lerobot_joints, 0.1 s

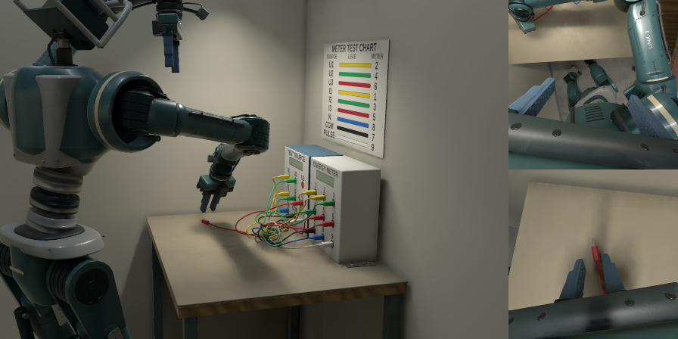R joints 77 23 -101 80 94 -46 -26, 518 -4 60, 9 47 -88, 98 -21 -1, 26. L joints 143 -4 -88 76 -33 92 -144, 257 -132 507, -8 -12 -99, -76 -63 14, 110. Torso joints 480. Base. Camera -770 -1243 520, 76 62 -19, 63 -77 1
{"right_j1.pos": 77.2, "right_j2.pos": 23.4, "right_j3.pos": -100.8, "right_j4.pos": 79.7, "right_j5.pos": 93.8, "right_j6.pos": -46.1, "right_j7.pos": -25.5, "right_grip.pos": 23, "left_j1.pos": 142.5, "left_j2.pos": -4.3, "left_j3.pos": -88.0, "left_j4.pos": 75.7, "left_j5.pos": -33.3, "left_j6.pos": 92.4, "left_j7.pos": -144.1, "left_grip.pos": 100, "t1.pos": 480.2, "forward.pos": 0.0, "left.pos": 0.0, "turn_left.pos": 0.0}

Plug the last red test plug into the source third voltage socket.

{"right_j1.pos": 76.9, "right_j2.pos": 23.4, "right_j3.pos": -100.7, "right_j4.pos": 79.3, "right_j5.pos": 94.1, "right_j6.pos": -46.2, "right_j7.pos": -26.0, "right_grip.pos": 23, "left_j1.pos": 142.5, "left_j2.pos": -4.3, "left_j3.pos": -88.0, "left_j4.pos": 75.7, "left_j5.pos": -33.3, "left_j6.pos": 92.4, "left_j7.pos": -144.1, "left_grip.pos": 100, "t1.pos": 480.2, "forward.pos": 0.0, "left.pos": 0.0, "turn_left.pos": 0.0}
